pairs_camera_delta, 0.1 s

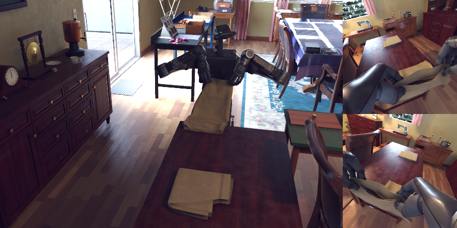R 263 -228 2205, 38 86 33, -21 43 -88, 0, tips 16 41 123, 24 55 126, 4 55 125, -13 48 121, -28 50 110. L 396 -211 2180, -42 78 47, 21 -43 88, 0, tips 18 -41 123, 25 -57 126, 5 -55 126, -12 -50 122, -28 -52 109. Base. Camera 1026, 0 -90 -44

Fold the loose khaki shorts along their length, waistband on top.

R: position x=-6 y=+19 z=-5 rotation rx=-0.1 ry=+0.2 rz=-0.3 thumb thumb_x=+3 thumb_y=+29 thumb_z=-15 index index_x=-4 index_y=-19 index_z=-8 middle middle_x=+1 middle_y=-10 middle_z=-4 ring ring_x=+0 ring_y=+0 ring_z=+0 little little_x=+0 little_y=+0 little_z=+0 | L: position x=-5 y=+17 z=-5 grip=-1 thumb thumb_x=+1 thumb_y=-29 thumb_z=-15 index index_x=-5 index_y=+18 index_z=-8 middle middle_x=+0 middle_y=+10 middle_z=-5 ring ring_x=+0 ring_y=-1 ring_z=+0 little little_x=+0 little_y=+0 little_z=+0 | base forward=+0 left=+0 turn_left=+0.0
